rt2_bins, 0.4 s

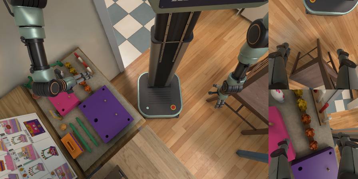R 112 -503 883, -42 9 -90, -45 85 29, 126, tips 0 -75 146, 12 74 147, -12 74 147. L 143 333 625, -3 12 -99, -100 1 4, 126, tips 0 75 145, 12 -74 147, -12 -74 147. Base. Camera 386 -156 1592, -30 -6 -95, 1 100 -7

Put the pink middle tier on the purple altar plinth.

0 161 63 125 120 108 147 0 128 128 128 128 128 128 128 128 128 128 128 128 128 128 128 0 128 128 128 128 128 128 128 128 128 128 128 128
